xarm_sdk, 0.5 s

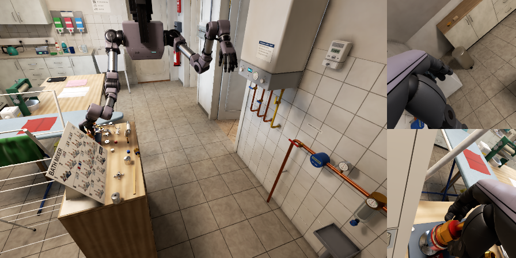R 497 -434 103, 1 0 -100, -56 -83 0, 26, tips 0 25 122, 22 64 124, 5 69 125, -12 43 55, -28 40 50. L 593 425 530, 0 0 -100, -100 0 0, 96, tips 15 12 123, 26 -105 124, 5 -106 125, -16 -106 122, -40 -102 103. Base. Camera 1602 -21 831, -80 22 -57, 25 97 3
right.set_servo_cartesian([497.4, -434.3, 103.0, -180.0, -0.4, -34.0])
right.set_gripper_position(232)
right.move_thumb(0.1, 25.3, 122.1)
right.move_index(22.0, 64.4, 124.3)
right.move_middle(5.0, 68.6, 124.6)
right.move_ring(-11.8, 42.9, 55.4)
right.move_little(-27.7, 40.1, 50.4)
left.set_servo_cartesian([592.6, 424.9, 529.9, 180.0, 0.0, -90.0])
left.set_gripper_position(850)
left.move_thumb(15.0, 12.0, 123.1)
left.move_index(25.9, -105.4, 124.4)
left.move_middle(5.0, -106.2, 125.3)
left.move_ring(-16.1, -106.3, 121.7)
left.move_little(-39.7, -102.0, 103.2)
base.move(0.0, 0.0, 0.0)

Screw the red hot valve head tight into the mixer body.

right.set_servo_cartesian([497.0, -430.5, 102.3, -179.9, -0.5, 20.7])
right.set_gripper_position(395)
right.move_thumb(14.6, 17.0, 123.9)
right.move_index(22.7, 75.1, 125.1)
right.move_middle(5.0, 77.5, 124.8)
right.move_ring(-11.5, 39.9, 65.4)
right.move_little(-27.4, 37.9, 58.7)
left.set_servo_cartesian([592.5, 424.8, 529.8, 180.0, 0.0, -90.0])
base.move(0.1, 0.0, 0.0)
